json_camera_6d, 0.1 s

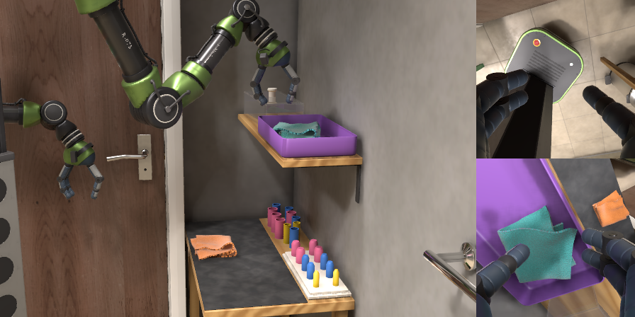R 101 -160 1635, 8 96 25, -96 1 28, 52, tips 0 -35 145, 12 34 146, -12 34 147. L -448 100 1765, 0 97 24, 98 5 -18, 56, tips 0 37 145, 12 -36 147, -12 -36 146. Base. Camera 1480, 0 -97 -24
{"right": {"position": [0.101, -0.160, 1.635], "rotation": [-0.268, 0.262, -0.927, -0.960, 0.011, 0.280], "gripper": 0.052, "thumb": [0.000, -0.035, 0.145], "index": [0.012, 0.034, 0.146], "middle": [-0.012, 0.034, 0.147]}, "left": {"position": [-0.448, 0.100, 1.765], "rotation": [0.183, -0.240, 0.953, 0.983, 0.047, -0.177], "gripper": 0.056, "thumb": [0.000, 0.037, 0.145], "index": [0.012, -0.036, 0.147], "middle": [-0.012, -0.036, 0.146]}, "base": [0.000, 0.000, 0.000]}

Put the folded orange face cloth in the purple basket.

{"right": {"position": [0.080, -0.159, 1.628], "rotation": [-0.161, 0.257, -0.953, -0.985, 0.017, 0.171], "gripper": 0.053, "thumb": [0.000, -0.035, 0.145], "index": [0.012, 0.034, 0.146], "middle": [-0.012, 0.035, 0.147]}, "left": {"position": [-0.447, 0.100, 1.765], "rotation": [0.183, -0.240, 0.953, 0.983, 0.047, -0.177], "gripper": 0.056, "thumb": [0.000, 0.037, 0.145], "index": [0.012, -0.036, 0.147], "middle": [-0.012, -0.036, 0.146]}, "base": [0.000, 0.000, 0.000]}
